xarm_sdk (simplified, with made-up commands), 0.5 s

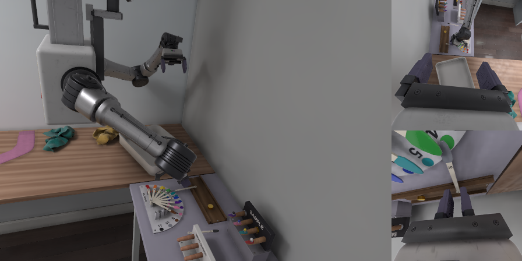R 462 -223 855, 52 -3 -85, 5 100 0, 18. L 453 83 1306, -4 -80 -60, -100 8 -4, 94. Base. Camera 49 -1103 1614, 39 81 -45, 92 -36 14
right.set_servo_cartesian([462.4, -223.5, 854.7, -180.0, 31.5, 177.0])
right.set_gripper_position(163)
left.set_servo_cartesian([453.2, 83.4, 1306.0, -176.3, -52.9, -97.3])
left.set_gripper_position(850)
base.move(0.0, 0.0, 0.0)

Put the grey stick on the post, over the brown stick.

right.set_servo_cartesian([478.7, -224.0, 834.9, -180.0, 31.6, 177.0])
left.set_servo_cartesian([453.2, 83.4, 1306.1, -176.3, -52.9, -97.3])
